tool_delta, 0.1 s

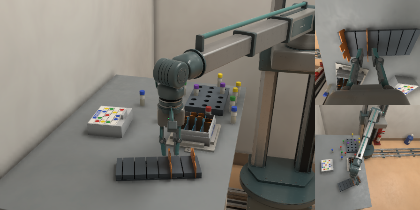R 34 562 935, 0 100 0, -100 0 -6, 22. Base. Camera 635, 0 41 91, 100 0 0

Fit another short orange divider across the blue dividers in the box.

R500500501500500500478
